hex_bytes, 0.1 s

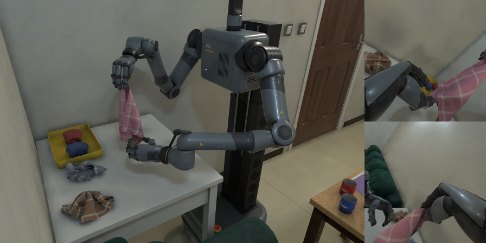R -229 345 983, -11 87 -47, -21 -48 -85, 0, tips 12 44 122, 24 48 124, 6 53 128, -13 48 121. L -172 541 886, -46 12 88, 89 1 46, 34, tips 17 -21 123, 26 -72 125, 6 -72 125, -15 -72 121. Base. Camera 1477, 0 46 89, 100 0 0

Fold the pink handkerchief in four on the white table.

800800800800800800FFF8008008008008008008008008008008008007F8800808800800800BC3800800800800800800800800800800800800800800800
